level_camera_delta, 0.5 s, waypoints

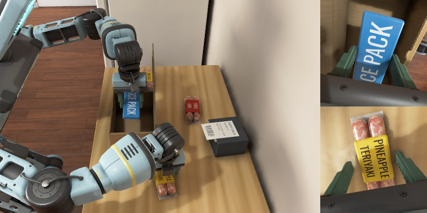R 12 791 578, -5 98 20, 97 0 23, 76. L -98 695 805, 0 100 0, -100 0 -4, 58. Base. Camera 1623, 0 66 75, 100 0 0

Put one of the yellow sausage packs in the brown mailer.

R500514502500502500491 L500563501500500500497 B500500500
